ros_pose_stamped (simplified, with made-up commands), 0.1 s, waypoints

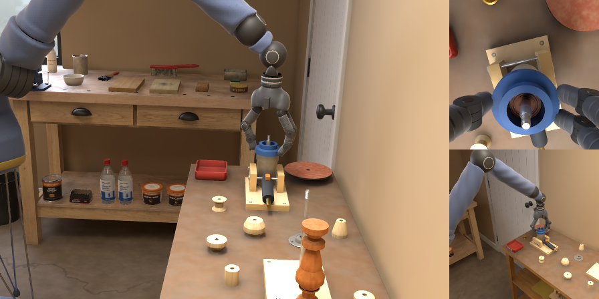R 488 -890 1008, 1 0 -100, 33 -94 0, 67, tips 0 -45 176, 15 44 178, -15 44 178. Base. Camera -795 -1697 1504, 76 57 -32, 61 -79 4
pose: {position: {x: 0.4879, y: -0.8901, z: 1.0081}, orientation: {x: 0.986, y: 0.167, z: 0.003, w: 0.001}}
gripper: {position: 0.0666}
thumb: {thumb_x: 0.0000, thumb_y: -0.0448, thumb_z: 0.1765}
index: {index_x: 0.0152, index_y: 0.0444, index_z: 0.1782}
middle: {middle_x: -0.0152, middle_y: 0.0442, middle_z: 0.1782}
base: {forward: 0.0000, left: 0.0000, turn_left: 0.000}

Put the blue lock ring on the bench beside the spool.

pose: {position: {x: 0.4878, y: -0.8900, z: 1.0132}, orientation: {x: 0.985, y: 0.170, z: 0.004, w: 0.002}}
gripper: {position: 0.0523}
thumb: {thumb_x: 0.0000, thumb_y: -0.0264, thumb_z: 0.1724}
index: {index_x: 0.0152, index_y: 0.0285, index_z: 0.1752}
middle: {middle_x: -0.0152, middle_y: 0.0283, middle_z: 0.1752}
base: {forward: 0.0001, left: 0.0002, turn_left: 0.000}
